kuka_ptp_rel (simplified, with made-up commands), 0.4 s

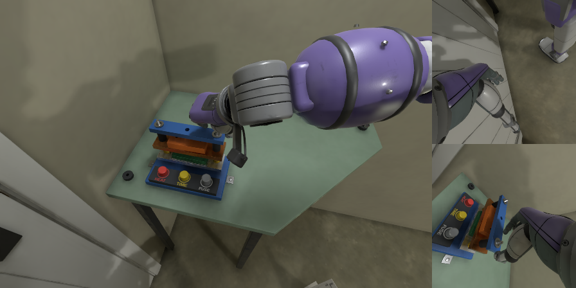R joints 116 46 -98 131 41 -69 38, 479 -82 976, 35 -28 -89, 65 76 1, 29, tips 15 16 124, 15 78 125, 7 43 74, -10 40 66. L joints 2 14 -6 37 -1 -15 9, -34 331 403, -62 17 -76, -78 -7 62, 96, tips 15 12 123, 21 -106 124, 4 -106 125, -13 -107 122. Torso joints 431. Base. Head -12 50. Camera 162 -16 1308, 63 -13 -77, -21 -98 0

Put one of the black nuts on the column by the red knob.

R: PTP_REL {A1 5.22, A2 -5.55, A3 3.77, A4 -3.36, A5 9.95, A6 -4.97, A7 4.40}
R: GRIP(29.2)
L: PTP_REL {A1 0.66, A2 -0.29, A3 0.15, A4 -1.65, A5 -0.47, A6 0.74, A7 0.06}
SET_torso({t1 2.2})
